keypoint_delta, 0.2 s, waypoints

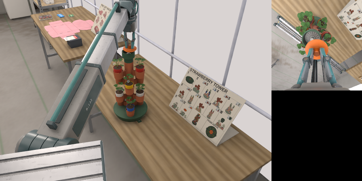R -41 538 1142, 0 100 0, 97 0 -25, 19. Base. Camera 1729, -1 59 81, 100 2 0

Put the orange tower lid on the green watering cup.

R489508525504500500496500502 B500500500
